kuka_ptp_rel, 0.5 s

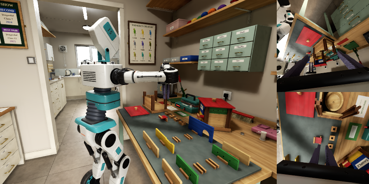R joints 95 75 -83 111 -87 106 -22, 385 -400 985, -5 -8 -100, 85 -53 0, 22. L joints 126 60 -118 104 141 -54 -48, 478 137 1095, 17 -71 -68, 97 23 0, 128. Torso joints 350. Base. Camera -559 -839 1240, 77 60 -20, 62 -79 0

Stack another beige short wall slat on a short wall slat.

R: PTP_REL {A1 -4.28, A2 17.88, A3 0.71, A4 -4.50, A5 -7.22, A6 -1.81, A7 -23.45}
